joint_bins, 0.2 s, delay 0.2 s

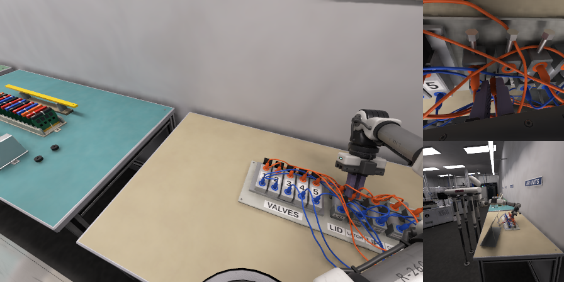R joints 53 104 -113 73 -69 105 -2, 708 -245 72, -51 -14 -85, 26 -96 -1, 10. Torso joints 656. Base. Camera 246 32 593, 67 29 -69, 39 -92 0

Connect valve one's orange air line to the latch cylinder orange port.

123 126 127 120 127 129 125 0 128 128 128 128
